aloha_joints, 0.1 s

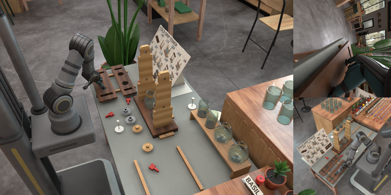R joints -22 36 34 130 17 -28 -75, 305 353 23, 47 1 -88, -1 100 0, 56, tips 13 -8 104, 13 85 104, 6 36 62. Torso joints 468. Base. Camera 169 -904 1011, 24 70 -67, 94 -34 -3
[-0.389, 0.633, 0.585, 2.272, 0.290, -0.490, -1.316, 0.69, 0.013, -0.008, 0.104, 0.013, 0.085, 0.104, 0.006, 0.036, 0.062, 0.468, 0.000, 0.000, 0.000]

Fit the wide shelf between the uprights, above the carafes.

[-0.389, 0.633, 0.585, 2.271, 0.290, -0.490, -1.317, 0.46, 0.013, 0.005, 0.106, 0.013, 0.077, 0.106, 0.006, 0.036, 0.062, 0.468, 0.000, 0.000, 0.000]
